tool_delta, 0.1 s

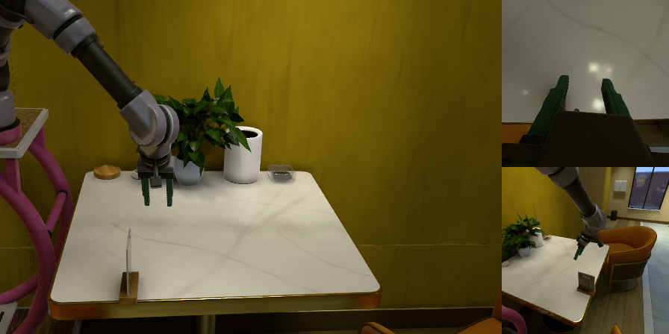R -185 616 1264, -2 92 40, 100 0 5, 42. Camera 1571, 2 38 93, 100 -6 0

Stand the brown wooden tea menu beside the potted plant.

R452471488502502498500
